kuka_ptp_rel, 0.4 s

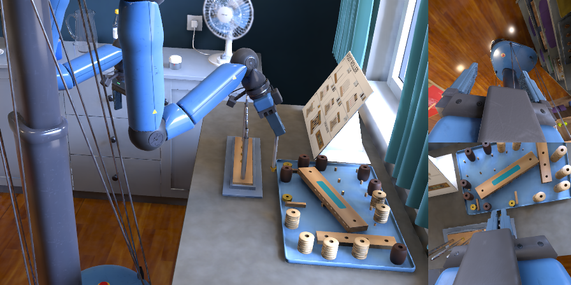R joints 4 -5 128 -18 -97 30, 454 -311 211, 38 -33 -86, -65 -76 0, 9. L joints 6 -29 132 0 -103 0, 256 233 106, 0 0 -100, 10 -100 0, 94. Torso joints 785. Base. Camera -476 -1188 832, 55 69 -47, 80 -60 4

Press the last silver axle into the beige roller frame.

R: PTP_REL {A1 -18.00, A2 -1.77, A3 1.47, A4 -7.11, A5 -5.31, A6 14.48}
R: GRIP(0.0)
